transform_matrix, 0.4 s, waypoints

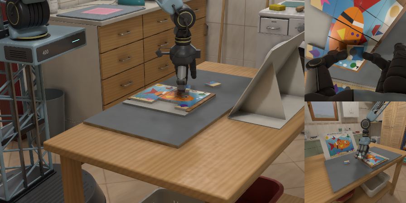R 691 107 57, -2 7 -100, -30 95 7, 39, tips 0 -33 158, 30 114 166, 0 30 160, -30 113 167. Camera 1407 -1544 667, -43 83 -35, 89 45 -3
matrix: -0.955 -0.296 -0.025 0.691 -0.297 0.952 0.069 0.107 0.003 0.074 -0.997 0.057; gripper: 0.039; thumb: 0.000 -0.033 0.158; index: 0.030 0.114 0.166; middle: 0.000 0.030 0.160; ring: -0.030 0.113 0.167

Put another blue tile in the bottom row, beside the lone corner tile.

matrix: -0.998 0.069 0.000 0.692 0.068 0.994 0.085 0.005 0.006 0.085 -0.996 0.056; gripper: 0.024; thumb: 0.000 -0.031 0.157; index: 0.030 0.115 0.165; middle: 0.000 0.027 0.159; ring: -0.030 0.118 0.162
